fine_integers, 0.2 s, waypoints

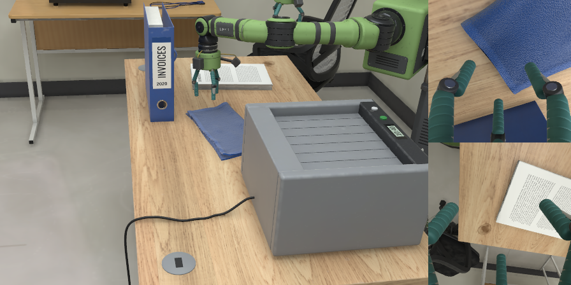R 474 54 225, 0 0 -100, 0 100 0, 102. L 529 430 67, -11 6 -99, -84 53 12, 69. Camera -484 1851 839, 50 -72 -48, -81 -58 4
47380,5368,22543,-8,31411,-2,10192,52920,42992,6659,14875,-26916,-1666,6928

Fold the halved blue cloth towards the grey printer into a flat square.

47392,5366,22534,-15,31414,0,10200,52788,43266,5159,14881,-26923,-1652,6930
